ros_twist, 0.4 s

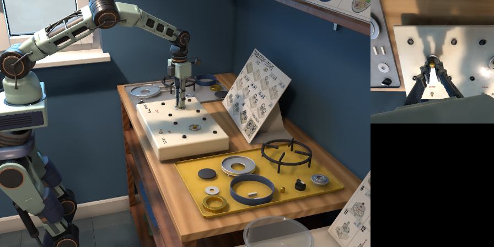R 647 47 930, 0 0 -100, 26 -96 0, 14. Base. Camera 172 -1599 1667, 26 86 -44, 96 -29 -1

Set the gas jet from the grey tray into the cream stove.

twist: {linear: {x: 0.001, y: -0.001, z: -0.006}, angular: {x: 0.00, y: 0.00, z: -0.09}}
gripper: {position: 0.000}
cmd_vel: {linear: {x: 0.000, y: 0.000}, angular: {z: 0.000}}
